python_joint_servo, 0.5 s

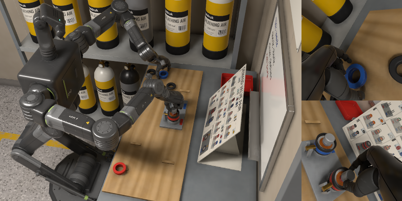R joints 88 14 -85 85 62 -63 39, 548 68 934, 0 0 -100, 81 59 0, 12, tips 15 27 124, 15 65 126, 6 43 69, -9 41 61, -22 40 55. L joints 107 69 -124 119 48 -83 115, 426 406 859, 0 0 -100, -54 -84 0, 49, tips 15 -3 124, 15 -90 126, 7 -44 74, -10 -41 66, -21 -39 60. Torso joints 268. Base. Camera 735 -979 2049, -19 68 -70, 97 23 -5
right.servo_j([1.539, 0.249, -1.492, 1.479, 1.082, -1.092, 0.685])
right.gripper.move(0.012)
right.move_thumb(0.015, 0.027, 0.124)
right.move_index(0.015, 0.065, 0.126)
right.move_middle(0.006, 0.043, 0.069)
right.move_ring(-0.009, 0.041, 0.061)
right.move_little(-0.022, 0.040, 0.055)
left.servo_j([1.875, 1.211, -2.172, 2.075, 0.839, -1.447, 2.011])
left.gripper.move(0.049)
left.move_thumb(0.015, -0.003, 0.124)
left.move_index(0.015, -0.090, 0.126)
left.move_middle(0.007, -0.044, 0.074)
left.move_ring(-0.010, -0.041, 0.066)
left.move_little(-0.021, -0.039, 0.060)
torso.move(0.268)
base.move(0.000, 0.000, 0.000)

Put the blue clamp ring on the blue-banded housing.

right.servo_j([1.529, 0.247, -1.496, 1.474, 1.071, -1.083, 0.686])
right.gripper.move(0.000)
right.move_thumb(0.015, 0.033, 0.123)
right.move_index(0.016, 0.061, 0.125)
right.move_ring(-0.010, 0.041, 0.061)
right.move_little(-0.021, 0.040, 0.055)
left.servo_j([1.863, 1.209, -2.175, 2.070, 0.829, -1.437, 2.018])
left.move_ring(-0.010, -0.041, 0.065)
